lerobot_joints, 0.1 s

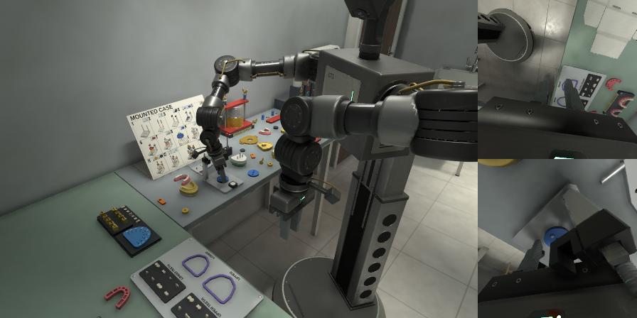R joints 89 22 -123 88 -63 10 -30, 492 -225 36, -20 -2 -98, 9 -100 0, 62. L joints 122 54 -122 124 -76 12 99, 431 369 251, 0 0 -100, 84 54 0, 28. Torso joints 834. Base. Camera 670 870 755, -19 -85 -50, -97 22 0
{"right_j1.pos": 88.7, "right_j2.pos": 22.3, "right_j3.pos": -122.6, "right_j4.pos": 88.1, "right_j5.pos": -62.5, "right_j6.pos": 9.8, "right_j7.pos": -29.6, "right_grip.pos": 56, "left_j1.pos": 122.1, "left_j2.pos": 53.9, "left_j3.pos": -122.0, "left_j4.pos": 123.7, "left_j5.pos": -75.7, "left_j6.pos": 12.4, "left_j7.pos": 99.0, "left_grip.pos": 26, "t1.pos": 834.2, "forward.pos": 0.0, "left.pos": 0.0, "turn_left.pos": 0.0}

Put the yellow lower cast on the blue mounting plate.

{"right_j1.pos": 93.0, "right_j2.pos": 23.8, "right_j3.pos": -120.6, "right_j4.pos": 92.4, "right_j5.pos": -65.8, "right_j6.pos": 11.8, "right_j7.pos": -27.1, "right_grip.pos": 56, "left_j1.pos": 122.2, "left_j2.pos": 54.0, "left_j3.pos": -122.0, "left_j4.pos": 123.8, "left_j5.pos": -75.7, "left_j6.pos": 12.4, "left_j7.pos": 99.0, "left_grip.pos": 26, "t1.pos": 834.3, "forward.pos": 0.0, "left.pos": 0.0, "turn_left.pos": 0.0}
